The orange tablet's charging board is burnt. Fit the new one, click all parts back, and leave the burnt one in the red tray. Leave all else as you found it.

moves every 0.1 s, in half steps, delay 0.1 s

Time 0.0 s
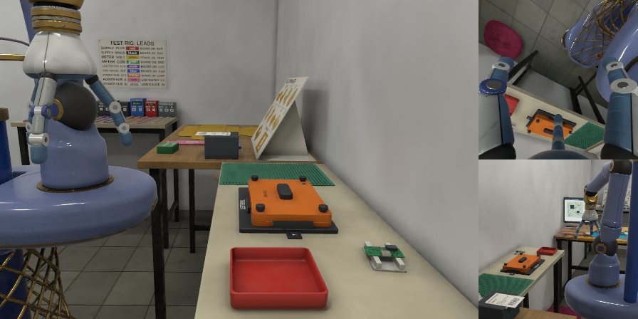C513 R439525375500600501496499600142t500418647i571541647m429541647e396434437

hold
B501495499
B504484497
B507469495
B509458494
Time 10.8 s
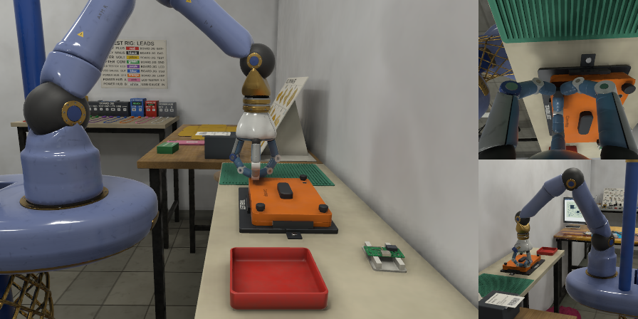C513 R509555437500600500573500432010t500487631i511506631m489506632e444447452

R500498500500608500500e494520544
R499500502500606500500
R498500499500602500500
R498498499500584500500
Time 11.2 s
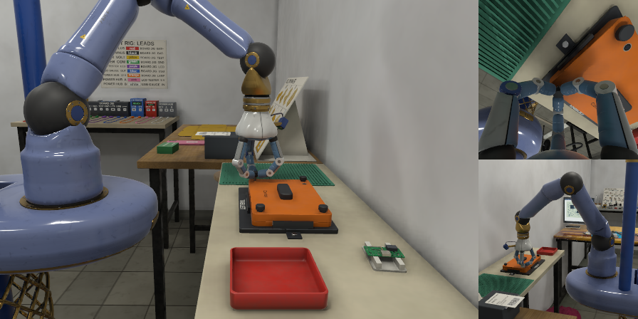C513 R509555437500600500505500400010t500487631i511506631m489506632e443451461

R500498500500562500500e497520528
R500500500500534500500
R500500500
hold
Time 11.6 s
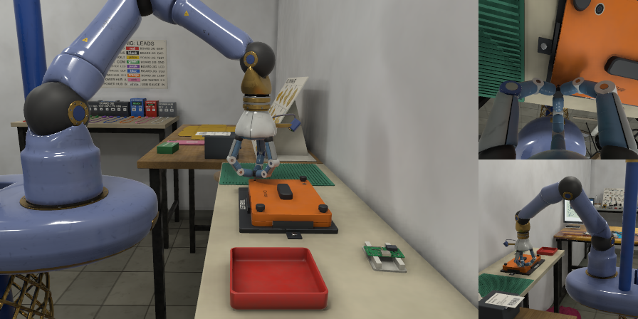C513 R509555437500600500468500405010t500487631i511506631m489506632e443454464

hold
R500484500
R497470503500492500500t500508495i488495492m511491491
R491468522500468500500i489495493m510492491
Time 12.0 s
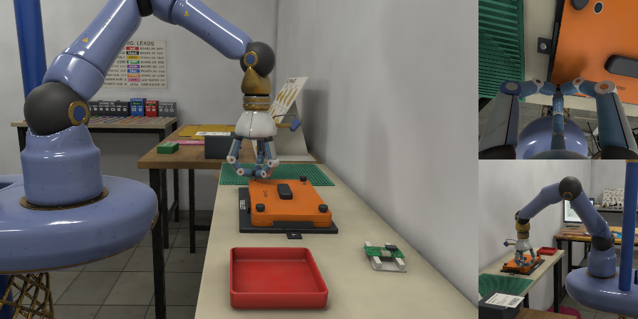C513 R509553437500600500467500405010t500487631i511506631m489506632e441453464

R484476543500440500500t500507495i490495493m510492492
R479486556500424500500m510493492
R477494558500418500500t500507496i491495494
R477498558500418500500i491496494m509493493e476482484
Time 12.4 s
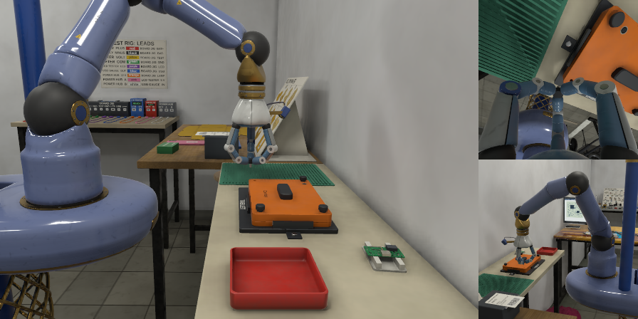C513 R506548446500600500510500401010t500487632i511506631m488506632e434447459

R477500558500418500500
R478502560500418500500
R479506558500420500500i492496495
R481524551500428500500m509494493
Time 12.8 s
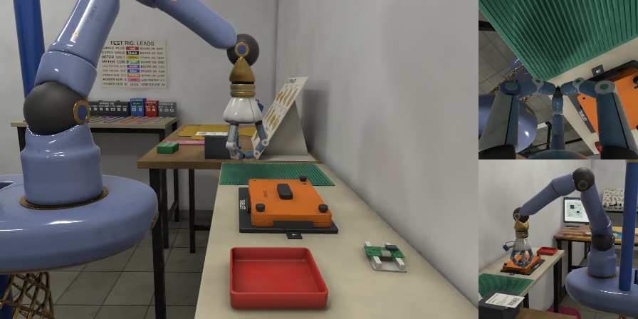C513 R502549457500600500559500419011t500487632i511506631m488506632e431445457

R484542541500442500500
R490548524502468501500
R496540507502488501500
R500522500
